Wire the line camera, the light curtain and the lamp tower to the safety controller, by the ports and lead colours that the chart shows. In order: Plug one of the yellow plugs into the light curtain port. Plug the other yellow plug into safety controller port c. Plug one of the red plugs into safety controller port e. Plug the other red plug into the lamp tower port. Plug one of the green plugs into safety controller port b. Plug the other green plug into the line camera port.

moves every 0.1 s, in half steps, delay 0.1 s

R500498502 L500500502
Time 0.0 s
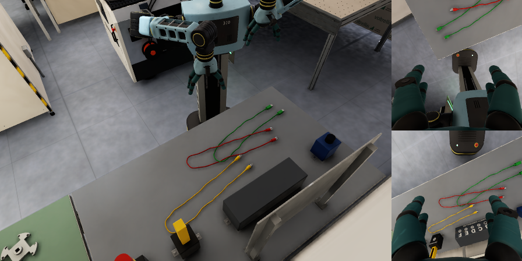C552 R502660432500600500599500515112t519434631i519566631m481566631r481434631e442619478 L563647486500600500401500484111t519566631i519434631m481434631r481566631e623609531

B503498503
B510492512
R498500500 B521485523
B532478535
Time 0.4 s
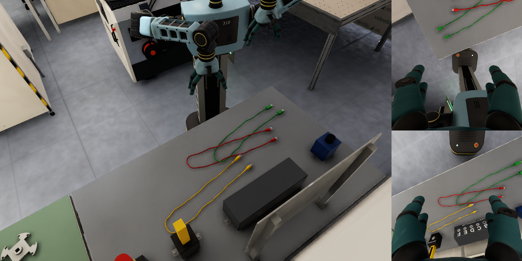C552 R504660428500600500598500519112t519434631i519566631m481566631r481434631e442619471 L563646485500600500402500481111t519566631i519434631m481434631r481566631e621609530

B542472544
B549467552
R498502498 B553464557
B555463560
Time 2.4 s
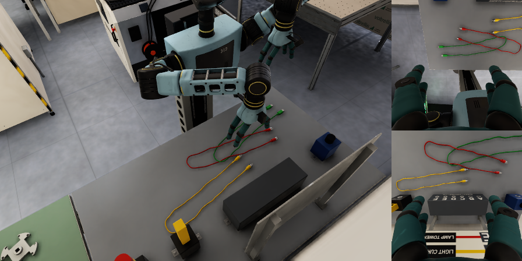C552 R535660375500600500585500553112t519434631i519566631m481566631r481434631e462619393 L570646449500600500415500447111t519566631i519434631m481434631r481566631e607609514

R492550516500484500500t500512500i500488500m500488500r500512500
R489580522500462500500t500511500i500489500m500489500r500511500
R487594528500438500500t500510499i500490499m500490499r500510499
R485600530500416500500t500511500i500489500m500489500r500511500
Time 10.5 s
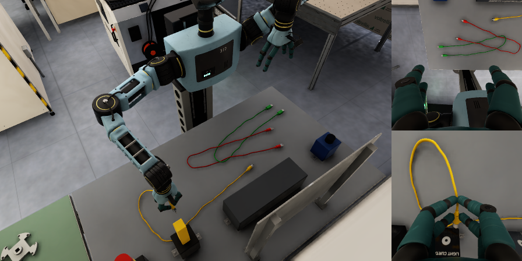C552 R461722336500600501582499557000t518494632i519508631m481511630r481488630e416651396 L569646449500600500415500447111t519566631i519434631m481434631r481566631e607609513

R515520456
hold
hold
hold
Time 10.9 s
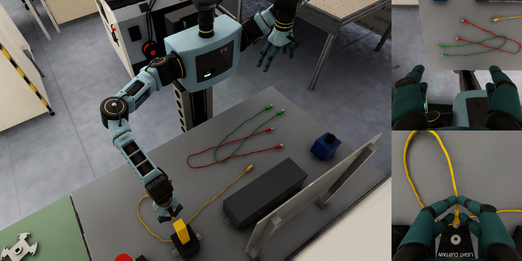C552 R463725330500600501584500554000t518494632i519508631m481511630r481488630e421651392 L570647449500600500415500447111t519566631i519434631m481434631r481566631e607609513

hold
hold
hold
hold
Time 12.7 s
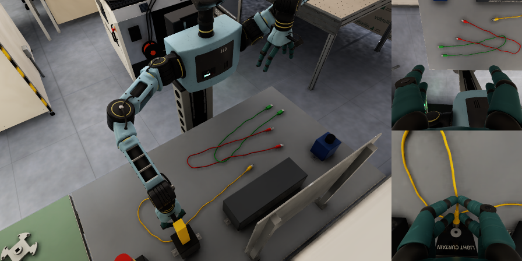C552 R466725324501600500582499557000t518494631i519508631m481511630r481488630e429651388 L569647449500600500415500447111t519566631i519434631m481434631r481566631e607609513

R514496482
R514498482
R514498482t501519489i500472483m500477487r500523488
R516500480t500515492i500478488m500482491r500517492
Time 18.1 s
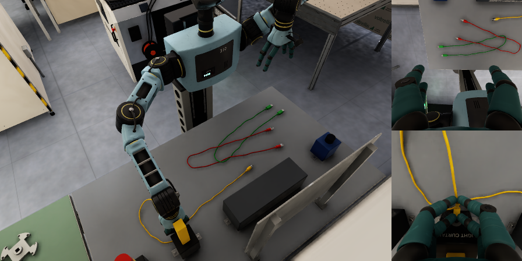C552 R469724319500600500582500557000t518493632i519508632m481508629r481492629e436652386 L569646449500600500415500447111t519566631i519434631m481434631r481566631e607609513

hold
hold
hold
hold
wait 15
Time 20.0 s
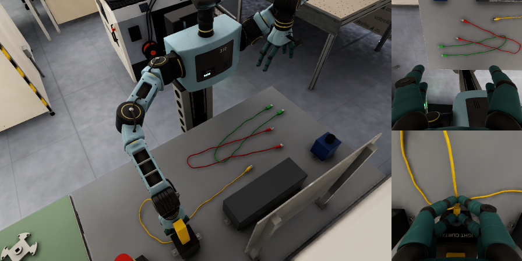C552 R469724319500600500582500557000t518494632i519509632m481508629r481492629e436652386 L569646449500600500415500447111t519566631i519434631m481434631r481566631e607609513

hold
hold
hold
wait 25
R488502520
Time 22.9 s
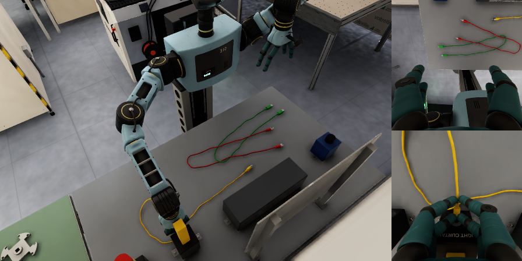C552 R469724319500600500582500557001t518494631i519511633m481508629r481492629e436652386 L569646449500600500415500447111t519566631i519434631m481434631r481566631e607609513

R475502541
R460504567
R448510585
R444522591i500486494
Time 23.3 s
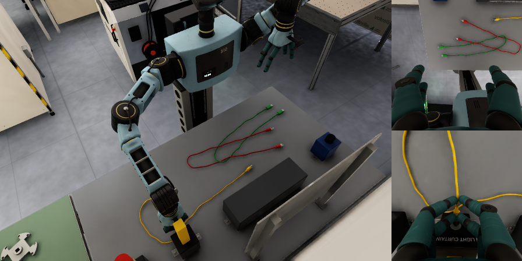C552 R466725324500600499582500557001t518494631i519511633m481507628r481492629e425651390 L570647448500600500415500447111t519566631i519434631m481434631r481566631e607609513

R450536587t501508496i500485493m500497499r500503499
R460548573t501509496i500483493m500495499r500504499
R469550557t501510496i500482492m500494498r500505498
R481536536t501511495i500481491m500493497r500506497
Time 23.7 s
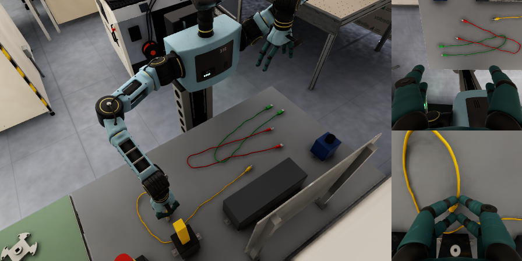C552 R458729335500600499582500557001t518494631i519511633m481506628r481493629e415653396 L569646449500600500415500447111t519566631i519434631m481434631r481566631e607609513

Rt501512494i500479490m500492496r500508496
R494506512t501513494i500478490m500491496r500509496
Rt501514493i500477488m500490495r500510495
Ri500475488m500489495r500511495
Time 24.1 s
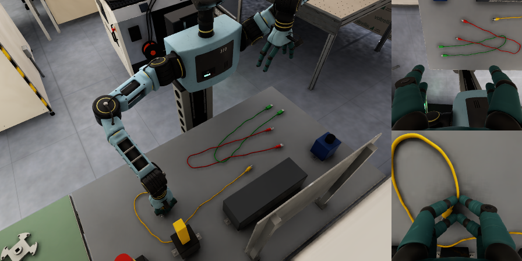C552 R456734340500600500582500557000t518494631i519511633m481506628r481494628e412654399 L569646449500600500415500447111t519566631i519434631m481434631r481566631e607609513

Rt501515492i500474486m500488493r500512494
Rt501516492i500473486m500487493r500513494
Rr500513493
R500502502t501509494i500481490m500493496r500507496
R500504502t501495498i500498496m500506501r500494501
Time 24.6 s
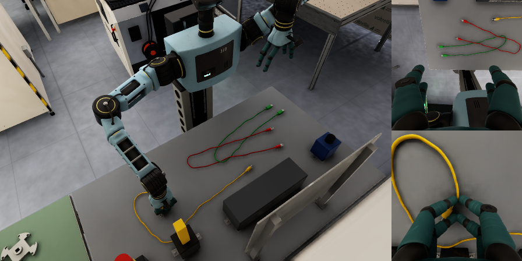C552 R456734340500600500582500557000t518494631i519511633m481505628r481494628e412654399 L570647449500600500415500447111t519566631i519434631m481434631r481566631e607609513

Rt501485500i500509498m500515503r500485503
Rt501484501i500512499m500515503r500485503
Rt500486501i500513500
R500498502i500506501
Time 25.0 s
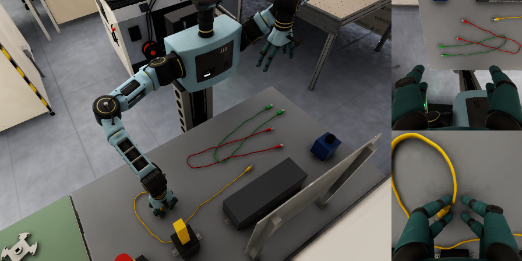C552 R456734340500600500582500557020t519482631i519518631m481517631r481482631e412654398 L569647449500600500415500447111t519566631i519434631m481434631r481566631e607609513

Ri500502500
Rt500499500
Rt500502500m500502500
Rt500501500i500498500m500499500r500502500
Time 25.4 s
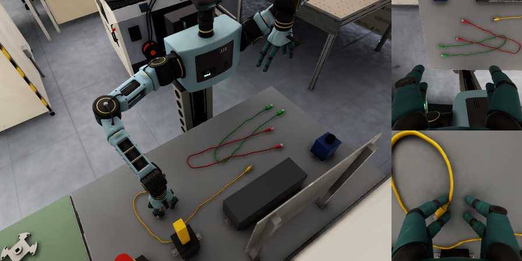C552 R456734340500600500582500557029t519477631i519522631m481521631r481479631e412654398 L569647449500600500415500447111t519566631i519434631m481434631r481566631e607609513

Rt500506498i500490497m500491497r500510497
Rt500511497i500482494m500481494r500518494
Rt500501500i500502500m500502500r500497500
Ri500507502r500492502
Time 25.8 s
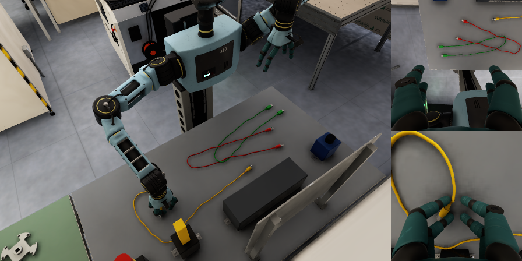C552 R456734340500600500582500557010t519484629i519511628m481510628r481490628e412654398 L569647449500600500415500447111t519566631i519434631m481434631r481566631e607609513

Rt500494502
hold
hold
hold
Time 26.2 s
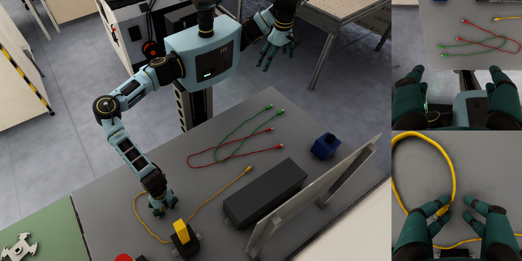C552 R456734340500600500582500557025t519479631i519521631m481520631r481480631e412654398 L569647449500600500415500447111t519566631i519434631m481434631r481566631e607609513

hold
hold
R500480502500508500500
R496464500500518500500
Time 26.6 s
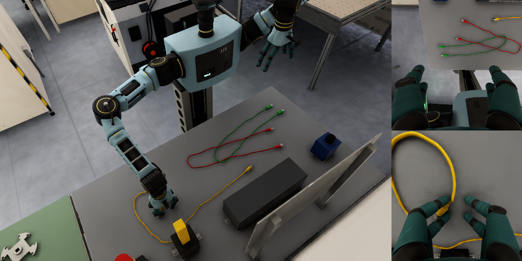C552 R456734340500600500583500556026t519479631i519521631m481521631r481479631e412654399 L569647449500600500415500447111t519566631i519434631m481434631r481566631e607609513

R490462498500534500500
R480472496500548502500
R476484493500558502500
R474494491500562500500
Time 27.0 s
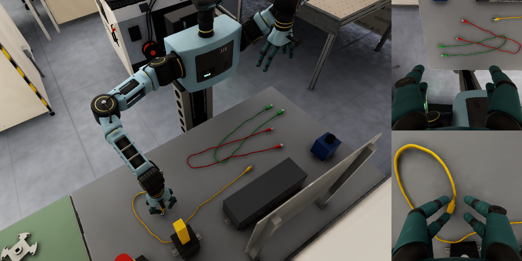C552 R453729339500600500593500538026t519479631i519521631m481521631r481479631e411654400 L569647449500600500415500447111t519566631i519434631m481434631r481566631e607609513

R472500491500562500500
R472508493500560500500
R478522495500548500500e504500498
R486534498500534500500e508500494
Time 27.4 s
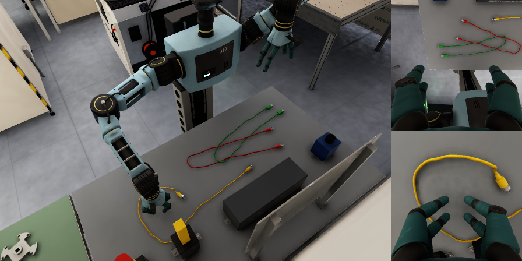C552 R449730337500600500600500507026t519479631i519521631m481521631r481479631e410655400 L569647449500600500415500447111t519566631i519434631m481434631r481566631e607609513

R492532500e510500494
Re508500496
hold
R500506502
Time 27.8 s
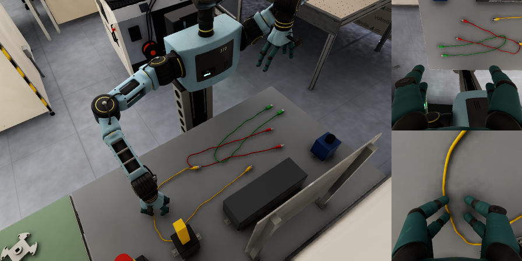C552 R448734337500600500600500499026t518479631i519521631m481521631r481479631e411654399 L570647449500600500415500447111t519566631i519434631m481434631r481566631e607609513

hold
hold
hold
Rt500499501
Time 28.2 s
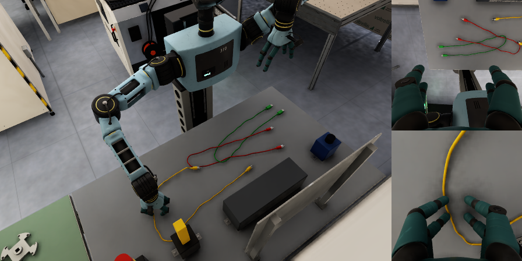C552 R448734337500600501600500499026t518479630i519521631m481521631r481479631e411654399 L570647449500600500415500447111t519566631i519434631m481434631r481566631e607609513

hold
hold
hold
Rt500499501
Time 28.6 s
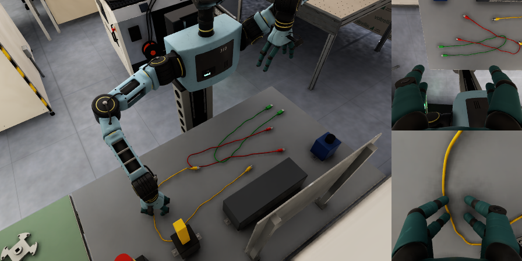C552 R448734337500600501600500499026t518479631i519521631m481521631r481479631e411654399 L570647449500600500415500447111t519566631i519434631m481434631r481566631e607609513

hold
hold
hold
Rt500499501
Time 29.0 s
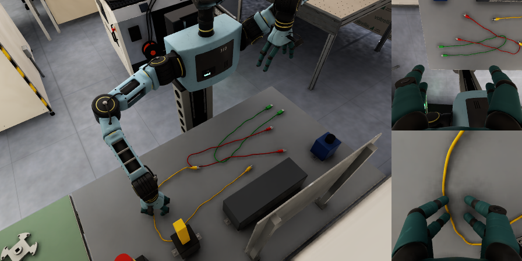C552 R448734337500600501600500499026t518479631i519521631m481521631r481479631e411654399 L570647449500600500415500447111t519566631i519434631m481434631r481566631e607609513

hold
hold
hold
hold
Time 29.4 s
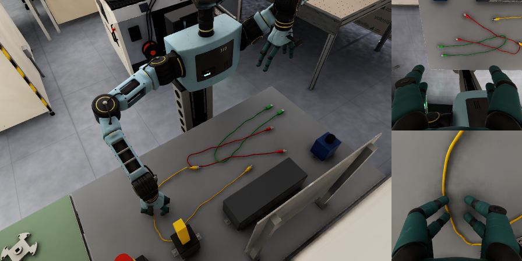C552 R448734337500600501600500499026t518479631i519521631m481521631r481479631e411654399 L570647449500600500415500447111t519566631i519434631m481434631r481566631e607609513

Rt501499501
hold
hold
hold
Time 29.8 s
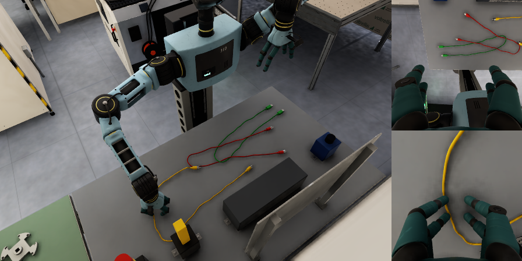C552 R448733337500600500600500499026t519479631i519521631m481521631r481479631e412654399 L570647449500600500415500447111t519566631i519434631m481434631r481566631e607609513

hold
hold
hold
Rt500500501
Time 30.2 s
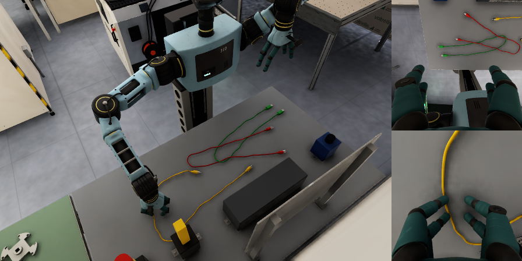C552 R448733337500600500600500499026t519479631i519521631m481521631r481479631e412654399 L570647449500600500415500447111t519566631i519434631m481434631r481566631e607609513

hold
hold
hold
Rt500499501
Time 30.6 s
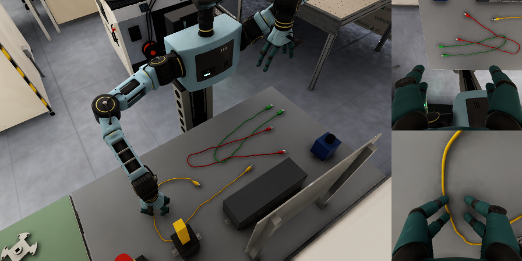C552 R448733337500600500600500499026t519479631i519521631m481521631r481479631e411654399 L570647449500600500415500447111t519566631i519434631m481434631r481566631e607609513

hold
hold
hold
hold
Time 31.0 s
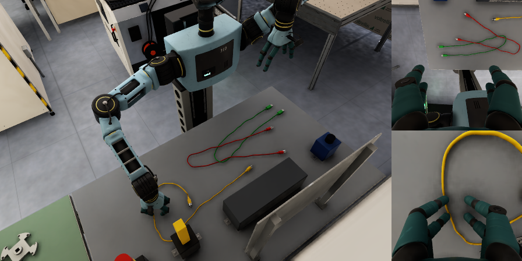C552 R448733337500600500600500499026t519479632i519521631m481521631r481479631e412654399 L570647449500600500415500447111t519566631i519434631m481434631r481566631e607609513

Rt500499500
hold
hold
hold
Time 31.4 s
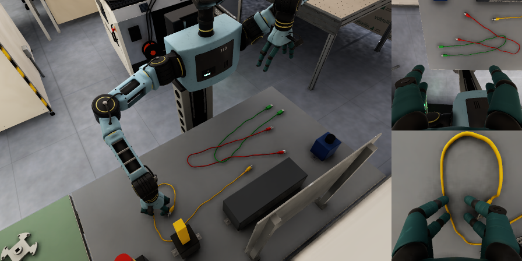C552 R448734337500600501600500499026t519479631i519521631m481521631r481479631e412654399 L570647449500600500415500447111t519566631i519434631m481434631r481566631e607609513

hold
hold
hold
hold
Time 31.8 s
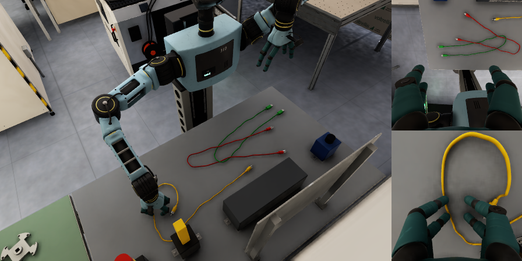C552 R448734337500600501600500499026t519479631i519521631m481521631r481479631e411654399 L570647449500600500415500447111t519566631i519434631m481434631r481566631e607609513

hold
Rt499499500
hold
hold
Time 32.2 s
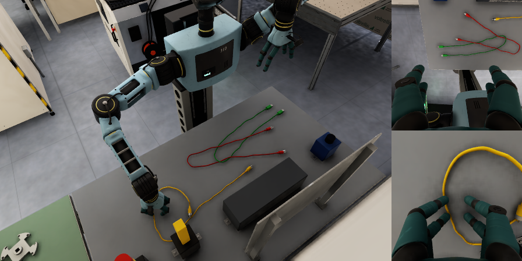C552 R448734337500600501600500499026t518479631i519521631m481521631r481479631e411654399 L570647449500600500415500447111t519566631i519434631m481434631r481566631e607609513

Rt500499501
hold
hold
hold
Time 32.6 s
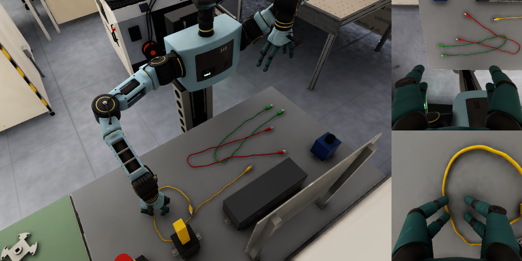C552 R448734337500600501600500499026t518479631i519521631m481521631r481479631e411654399 L570647449500600500415500447111t519566631i519434631m481434631r481566631e607609513

hold
hold
hold
hold
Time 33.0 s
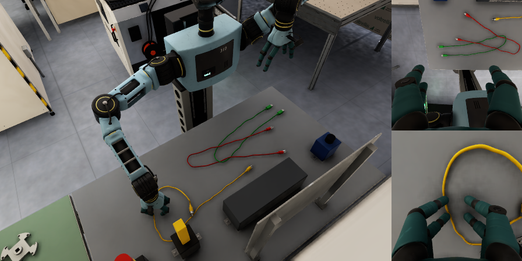C552 R448734337500600501600500499026t518479631i519521631m481521631r481479631e411654399 L570647449500600500415500447111t519566631i519434631m481434631r481566631e607609513

Rt501499501
hold
R504490504
R512468508500494498500
R536450519500480498500t500500501
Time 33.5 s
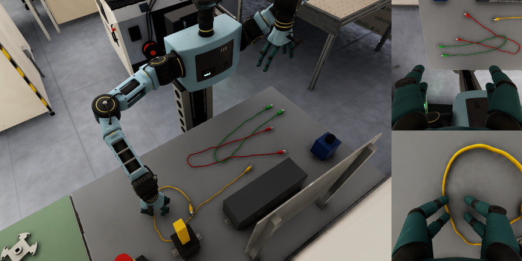C552 R449733337500600501600500499027t519478631i519521631m481521631r481479631e411654399 L570647449500600500415500447111t519566631i519434631m481434631r481566631e607609513

R569442532498462500500t500501500
R595450546498444500500
R611464551500430500500
R615476551500422500500e535482473
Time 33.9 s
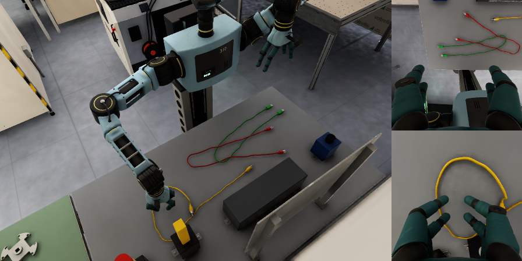C552 R459726341500600500598500518027t519478632i519521631m481521631r481479631e412653399 L569646449500600500415500447111t519566631i519434631m481434631r481566631e607609513

R615484551502416500500e541480469
R611486551500414500500e547480467
R607486551502412498500e551480467
R607486549500410498500
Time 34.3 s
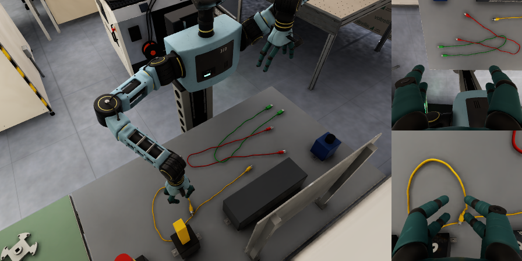C552 R476723349499600500581501559026t519478632i519521631m481521631r481479631e418650394 L569647449500600500415500447111t519566631i519434631m481434631r481566631e607609513

R605488549500408498500
R605488549500408498500
R603488548500408500500
R603488548502408500500
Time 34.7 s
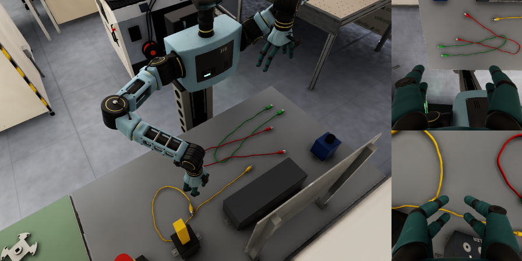C552 R492721356500600500544500590026t519478632i519521631m481521631r481479631e427647389 L570646449500600500415500447111t519566631i519434631m481434631r481566631e607609513

R605488548500410500500
R607490549502410498500
R609488551500412498500e587488478
R611488551500414498500e594486482
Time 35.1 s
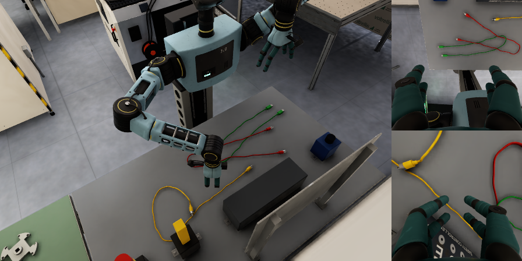C552 R509720363499600500497500600026t519478632i519521631m481521631r481479631e440646385 L570647449500600500415500447111t519566631i519434631m481434631r481566631e607609513

R615486553500416498500
R619490555500422498500
R621496555500430498500
R605512549500446498500
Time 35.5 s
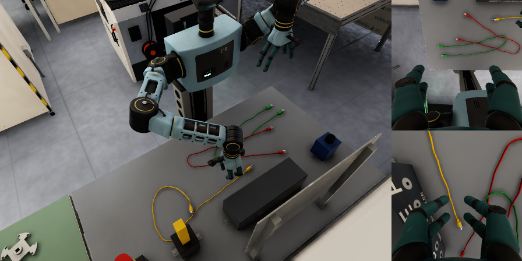C552 R527718371499600500454500589026t519479632i519521631m481521631r481479631e456644383 L570647449500600500415500447111t519566631i519434631m481434631r481566631e607609513

R583530540500464498500
R551532527
R526524513
hold
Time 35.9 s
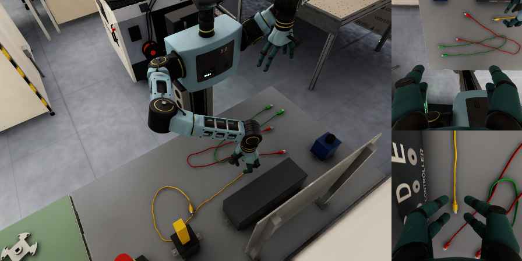C552 R539722377499600500437499578026t519479632i519521631m481521631r481479631e466647384 L570647449500600500415500447111t519566631i519434631m481434631r481566631e607609513

hold
R498500502
hold
R498500502
R500518500
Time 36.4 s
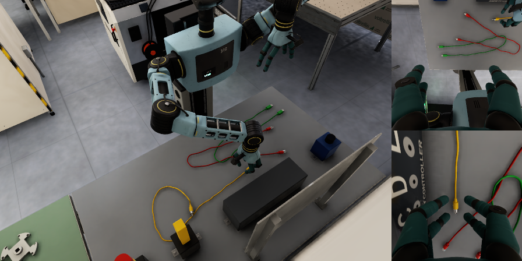C552 R540723377500600500437500578026t519479632i519521631m481521631r481479631e466647384 L570647449500600500415500447111t519566631i519434631m481434631r481566631e607609514

R502546498
R504566498500498500500
R502570500
R500552500
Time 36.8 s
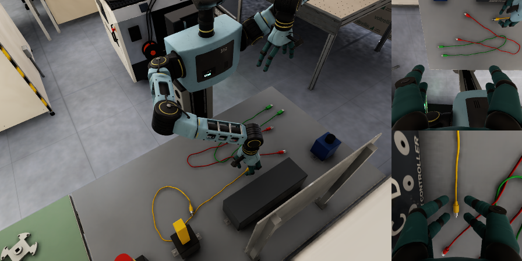C552 R541729377500600500437500577026t519479632i519521631m481521631r481479631e468651384 L570647449500600500415500447111t519566631i519434631m481434631r481566631e607609514

R498530502
R498512502
hold
Rt499500499
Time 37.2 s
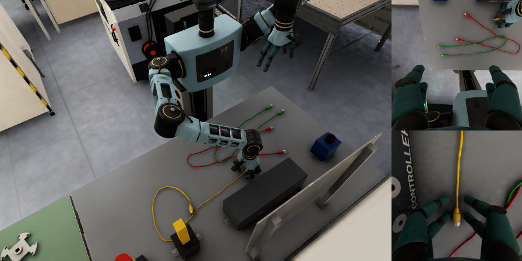C552 R541734377500600500436500577026t519478632i519521631m481521631r481479631e469653384 L570647449500600500415500447111t519566631i519434631m481434631r481566631e607609514

hold
Rt499503499i500498500m500498500r500502500
Rt500504500i500495500m500496500r500504500
R498504502
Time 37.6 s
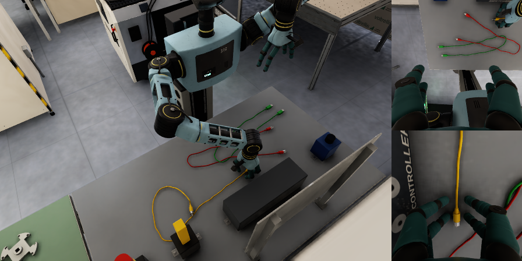C552 R541734377500600500436500577024t518481631i519520631m481520631r481480631e469653384 L570647449500600500415500447111t519566631i519434631m481434631r481566631e607609513

Rt500504500m500496500r500504500
Rt500504500i500496500m500496500r500504500
Rt500504500i500496500m500496500r500504500
Rt500504500i500496500m500496500r500504500
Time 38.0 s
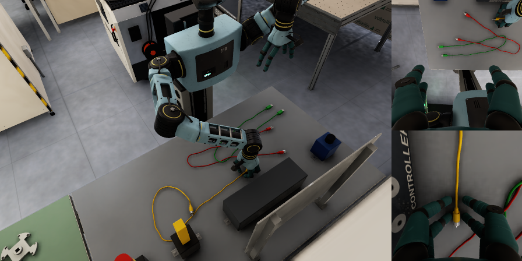C552 R541734377500600500436500577015t518485631i519516631m481515631r481484631e469653384 L570647449500600500415500447111t519566631i519434631m481434631r481566631e607609513

Rt500504500i500496500m500496500r500504500
Rt500504500i500496500m500496500r500504500
Rt500504500i500496500m500501500r500504500
Rt500504500i500496500m500501500r500499500
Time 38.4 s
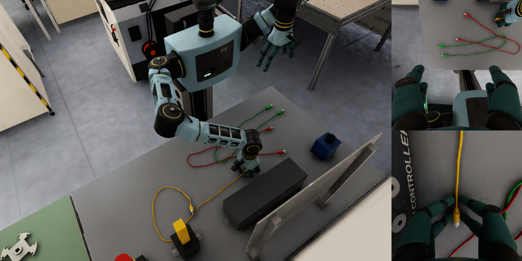C552 R541734377501600500436500577006t518490631i519512631m481513631r481486631e469653384 L570647449500600500415500447111t519566631i519434631m481434631r481566631e607609513

Rt500504500i500496500r500499500
R498504502t500504500i500496500
Rt500504500i500496500
Rt500505500i500495500
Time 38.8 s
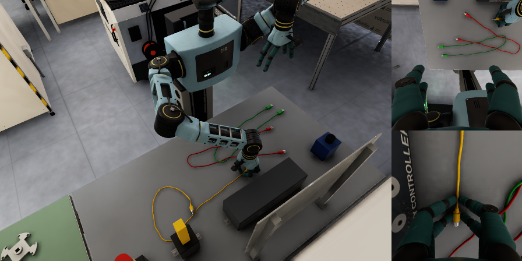C552 R541734377500600500436500577001t518493631i519510631m481514631r481485631e469653384 L570647449500600500415500447111t519566631i519434631m481434631r481566631e607609513

Rt500505500
Rt500506499i500499499
Rt500506497i500490496m500493498r500508498
Rt500514492i500478489m500480491r500520491
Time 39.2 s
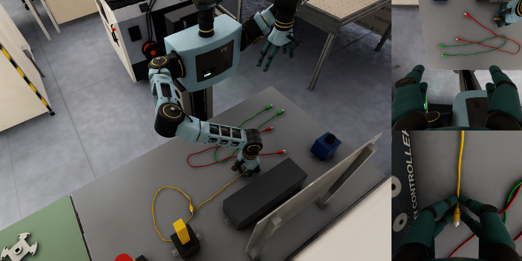C552 R541734377500600500436500577000t518494632i519511632m481514631r481486631e469653384 L570647449500600500415500447111t519566631i519434631m481434631r481566631e607609513

R496504502t500521488i500468481m500471484r500529484
R496486500t500522486i500467479m500470482r500530482
R490462498500504500500m500471483r500529483
R466440485500516500500
